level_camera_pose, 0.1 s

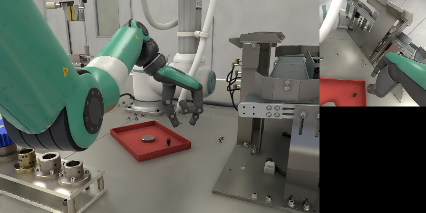R 64 247 719, 5 100 0, 100 -5 7, 15, tips 21 33 153, 23 83 155, 9 54 93. Camera 1190, -1 28 96, 100 2 0
R516562430505600500600495507015t500500500i500500500m500500500

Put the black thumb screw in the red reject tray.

done
